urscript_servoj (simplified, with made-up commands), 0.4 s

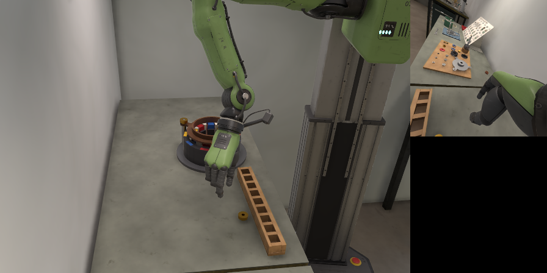R joints -59 110 116 -39 131, 404 -419 144, 3 4 -100, 92 -40 1, 21, tips 15 21 125, 15 72 126, 6 43 74, -10 40 66. Torso joints 855. Base. Camera 1157 -423 725, -86 -5 -50, -7 100 2
servoj([-1.0242, 1.9263, 2.0187, -0.6733, 2.2931])
rq_move(198)
set_thumb([0.015, 0.021, 0.125])
set_index([0.015, 0.072, 0.126])
set_middle([0.006, 0.043, 0.074])
set_ring([-0.010, 0.040, 0.066])
set_torso([0.855])
set_base([0.000, 0.000, 0.0000])

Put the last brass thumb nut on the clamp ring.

servoj([-1.0031, 1.8940, 2.0238, -0.6331, 2.1880])
rq_move(183)
set_thumb([0.015, 0.017, 0.125])
set_index([0.014, 0.076, 0.126])
set_base([0.000, 0.000, 0.0003])
